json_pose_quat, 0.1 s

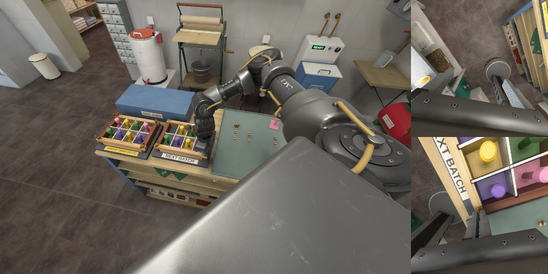R 441 -279 952, 0 0 -100, 57 -82 0, 4. L 415 480 1358, 0 0 -100, 0 -100 0, 110. Base. Head -36 53. Camera 112 -44 1607, 49 -36 -80, -59 -81 0
{"right": {"position": [0.441, -0.279, 0.952], "rotation": [0.000, 0.955, 0.297, 0.000], "gripper": 0.004}, "left": {"position": [0.415, 0.480, 1.358], "rotation": [0.000, -1.000, 0.000, 0.001], "gripper": 0.110}, "base": [0.000, 0.000, 0.000], "head": [-0.631, 0.921]}

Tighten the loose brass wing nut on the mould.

{"right": {"position": [0.441, -0.278, 0.953], "rotation": [0.000, 0.999, 0.039, 0.000], "gripper": 0.000}, "left": {"position": [0.414, 0.481, 1.359], "rotation": [0.000, -1.000, 0.000, 0.000]}}
